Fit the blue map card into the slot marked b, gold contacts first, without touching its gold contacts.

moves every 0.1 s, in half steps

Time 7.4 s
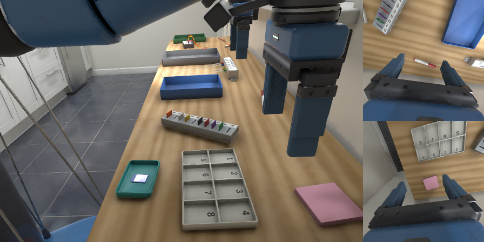C528 R532541318500600500503500600094e453499318 L539541425500600500503500600094e460497425

R500500500500500500460 L500500500500500500460
R484502507501502501460 L500500500500500500460
R460508517503504506460 L500498500500500500460
R438516528503506506500
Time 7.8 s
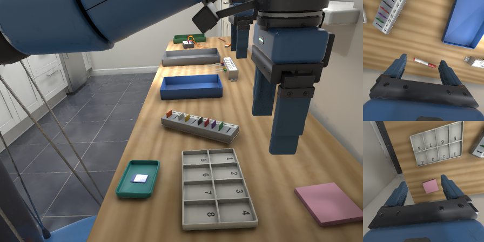C528 R526543321498600501506499600078e451501318 L539541425500600500503500600076e460497425

R421522537504506501460 L497498500500500500460
R411526541506506497463 L497500500500500500460
R411528541506506497500 L497500500500500500460
R411530541504506501500 L499498499500500500460
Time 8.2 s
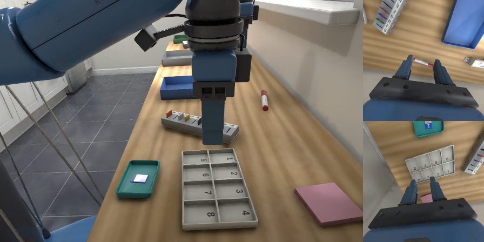C528 R507549330499600505510495599034e433511320 L539541425500600500503500600050e460497425

R411534541503506506500 L500498500500500500460
R411538541503506508500 L500500500500500500470
R412540539503506511500
R414544538501504516500 L500500500
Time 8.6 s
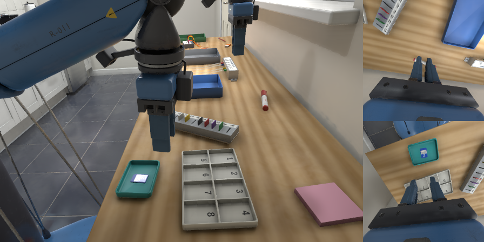C528 R487557339493600507515495599034e416515320 L539541425500600500503500600013e460497425

R414548535500504520500
R426550528497504523500
R445550521496502521500
R466544514497500514500
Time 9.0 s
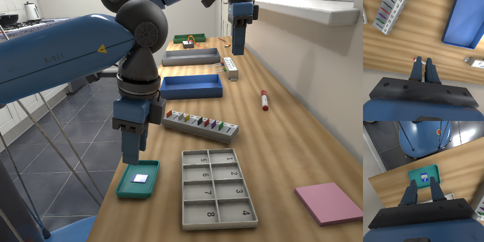C528 R472568345478597504518500598034e409516320 L539541425500600500503500600013e460497425

R484536507499500507500
R494522503
hold
hold
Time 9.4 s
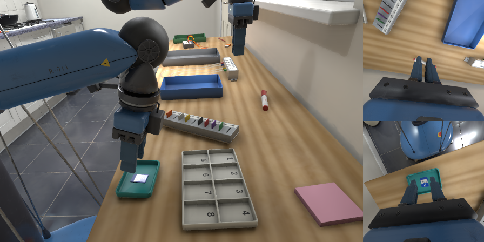C528 R471572345476597504518500598034e409516320 L539541425500600500503500600013e460497425

hold
hold
R497512500
R494524500
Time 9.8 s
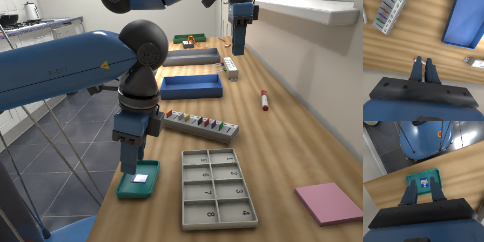C528 R471574345476597504518500598034e408516320 L539541425500600500503500600013e460497425

R494528500
R497524500
R497522500
R500520500
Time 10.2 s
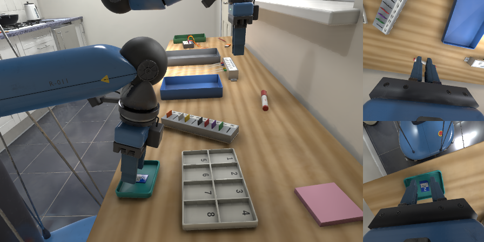C528 R470580345476597504518500598034e408516320 L539541425500600500503500600013e460497425

R500516500
R500510500
R500506500
hold
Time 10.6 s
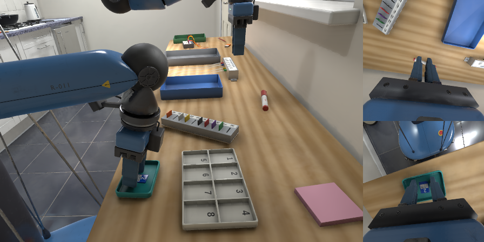C528 R470581345476597504518500598034e408516320 L539541425500600500503500600013e460497425

hold
hold
R500502500500500500496
hold
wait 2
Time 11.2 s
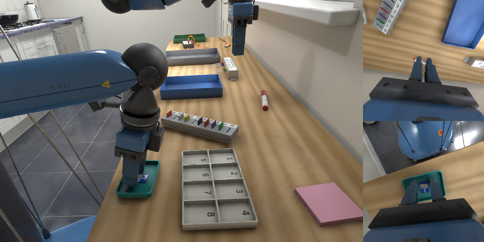C528 R470581345477597504518500598030e408516320 L539541425500600500503500600013e460497425

R499502499500500500496
R499502499500500500496
hold
R499502499500500500496
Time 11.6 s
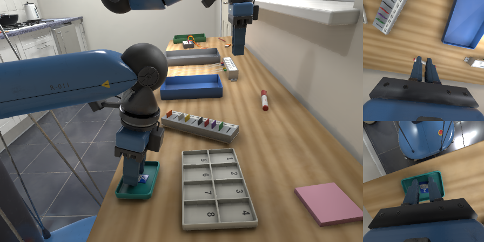C528 R471581345477597504518500598023e408516320 L539541425500600500503500600013e460497425

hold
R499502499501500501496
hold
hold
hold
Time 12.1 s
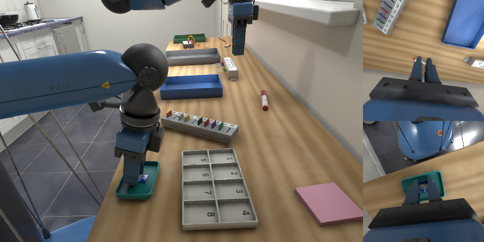C528 R470581345476597505518499598023e408516320 L539541425500600500503500600013e460497425

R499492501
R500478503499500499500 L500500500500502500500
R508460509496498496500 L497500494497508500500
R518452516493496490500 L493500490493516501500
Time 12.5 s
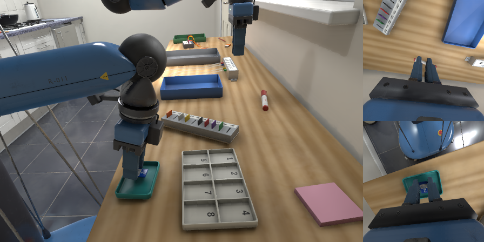C528 R471577346478597503517501599023e408516320 L539541425500600499506501600013e460497425

R527456521487494482500 L486500480490526501500
R530466521482494473500 L480502472487532501500
R532474521482492470500 L476504465486534503500
R532480524485490470500 L475502460486534503500
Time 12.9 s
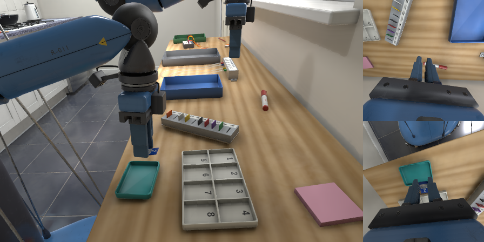C528 R478569351496599491513510599023e408516322 L535542419497599490528510595013e458499425

R532482524485488470500 L473504459486532500500
R532484521485488470500 L472504457486532500500
R531488523486486469500 L470504456486534500500
R532490524489484469500 L469504455486532500500
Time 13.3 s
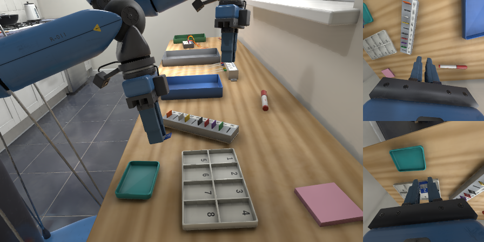C528 R485565356520596480507519598023e407516323 L528543409493598481551520583013e454502423

R530490524489484469500 L469506455484532499500
R528490523490484470500 L469506455483532497500
R530492524492482469500 L469506452483532497500
R530492524492480469500 L469506452484532496500
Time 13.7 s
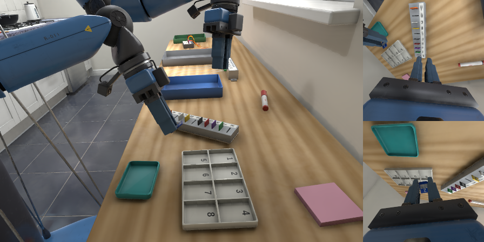C528 R492563361545586477500526596023e405517323 L521544399489595472571528565013e450504422

R527492524493480470500 L468508453483532497500
R525492523494480472500 L468508453484532499500
R525492523494478472500 L469510455484532499500
R524494521493476473500 L470510456483532497500
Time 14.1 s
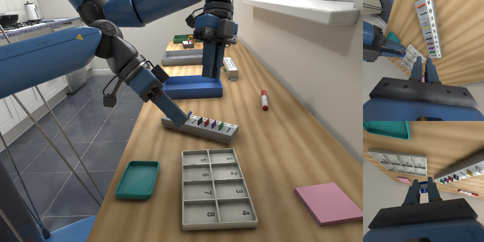C528 R497562366563575480492532595023e403517321 L515546390484592465583532545013e446506420

R521494521493476473500 L470512456482530496500
R520494520496476473500 L470514459482530496500
R513496516497478477500 L476514465484526496500
R508494511499482482500 L482512473487520496500
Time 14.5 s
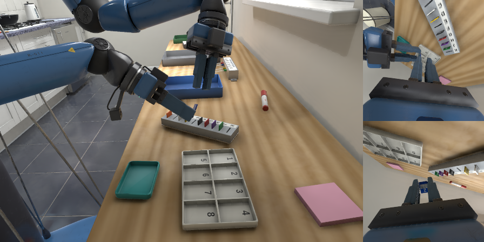C528 R502561371581558491482539590023e400517318 L508549380477587457593533518013e443507418

R506496509499488487500 L489510483489514497500
R504498504497492492500 L493510490493510499500
hold
R500500500 L499500499499502499500
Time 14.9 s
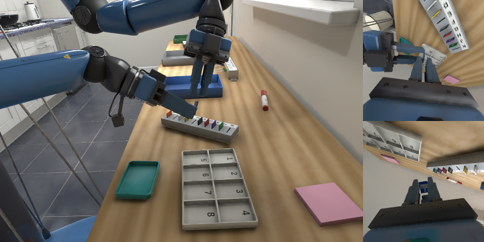C528 R503560372585552496478542588023e399517317 L506551377474585454594533508013e443508418

hold
L500500500
L500502500
L497510494500500503500
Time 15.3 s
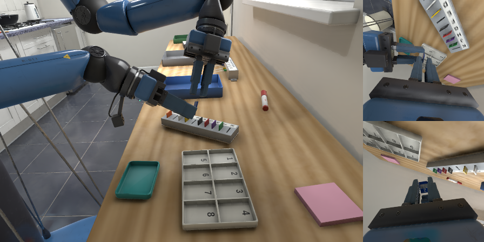C528 R503560372585552496478542588023e399517317 L506552377475585454594532508013e443508418

L496520490500502506500
L496520490
L496516490
L496510493
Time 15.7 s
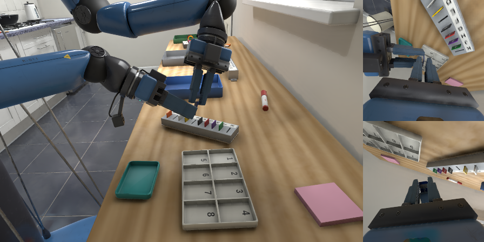C528 R503560372585552496478542588023e399517317 L505556374472584454594535507013e443507417

L497506497
hold
hold
L500500500499500501497
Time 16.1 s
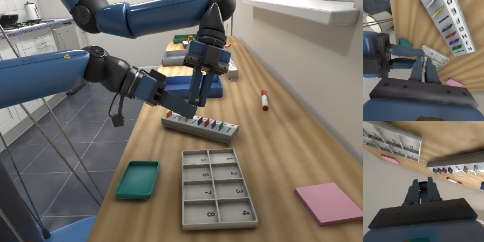C528 R503560372585552496478542588023e399517317 L505556374472584454594535507013e443507417

L500500500499500501497
L500498500500500500500
L500498500501500499497
hold
